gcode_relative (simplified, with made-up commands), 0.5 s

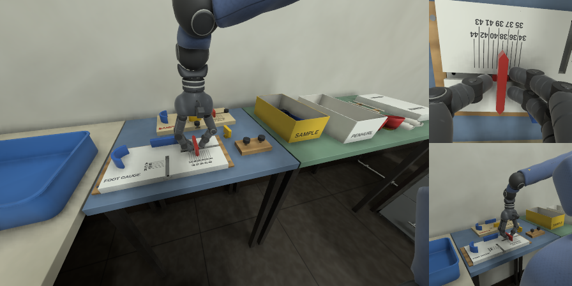R 544 8 45, -2 5 -100, -15 99 5, 21, tips 0 -22 176, 15 21 178, -15 21 178. Base. Camera 141 -13 335, 80 -9 -59, -11 -99 0

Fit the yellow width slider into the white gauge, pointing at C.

G91 G1 X11.7 Y-16.7 Z48.9 A-0.4 B0.1 C1.4 S29.1
M100 (thumb) 0.0 -4.0 -0.1
M100 (index) 0.0 3.8 0.0
M100 (middle) 0.0 3.8 0.0
